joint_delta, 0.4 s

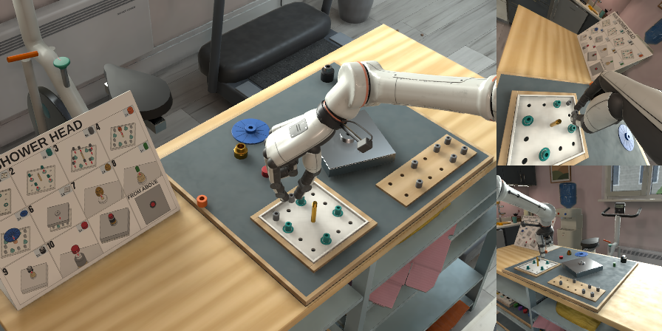R joints -8 6 104 20 57 -81, 588 182 937, -1 -2 -100, 57 82 -2, 0, tips 21 51 176, 23 81 179, 9 64 89, -14 60 80, -31 59 73. Torso joints 373. Base. Camera -119 938 2008, 54 -48 -69, -67 -75 0

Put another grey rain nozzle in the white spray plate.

R500506512524478487499t501511497i502488496m500500500r499500500l501500500 B500500500
